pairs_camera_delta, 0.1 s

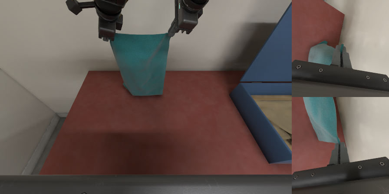R 97 -245 424, -20 8 98, 1 -100 8, 2. L -154 -233 437, -37 9 92, 0 -100 9, 3. Base. Head 0 52. Camera 577, 0 -62 -79

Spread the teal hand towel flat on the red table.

R: position x=+0 y=+26 z=+2 rotation rx=-0.4 ry=-0.3 rz=-0.3 grip=+1 | L: position x=+0 y=+26 z=+2 rotation rx=-0.2 ry=+0.0 rz=+0.0 grip=-3
